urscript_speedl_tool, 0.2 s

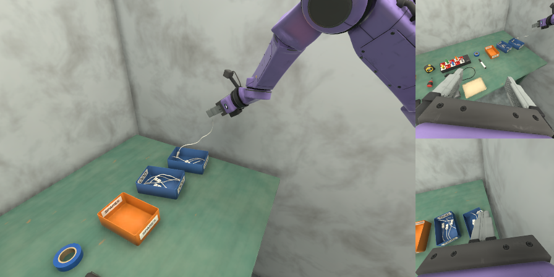R 13 302 699, -68 57 46, 54 -4 84, 0. L 39 138 -58, -53 52 67, 84 19 51, 94. Camera 540, 0 51 86, 100 0 0

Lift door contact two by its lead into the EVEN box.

speedl(in_tool([-0.079, 0.035, -0.057, -0.06, -0.01, 0.07]), a=5) # right
rq_move(255) # right
speedl(in_tool([0.000, 0.000, 0.000, 0.00, 0.00, 0.00]), a=5) # left
rq_move(0) # left
